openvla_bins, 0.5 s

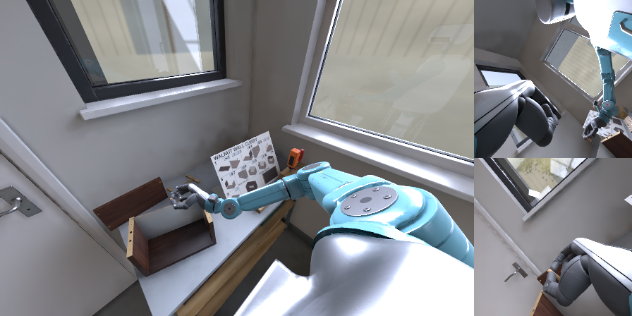R -236 149 554, -93 29 -21, -35 -61 71, 0, tips 18 36 106, 19 54 108, 7 44 64. L -339 222 201, 39 -4 92, -36 91 20, 0, tips 21 -44 80, 17 -48 124, 6 -44 74. Base. Head -44 37. Camera 1491, 0 -80 -59

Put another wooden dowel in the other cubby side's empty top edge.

61 158 110 111 132 145 0 128 128 128 128 128 128 128 128 128 128 128 128 128 128 128 0 128 128 128 128 128 128 128 128 128 128 128 128 128 128
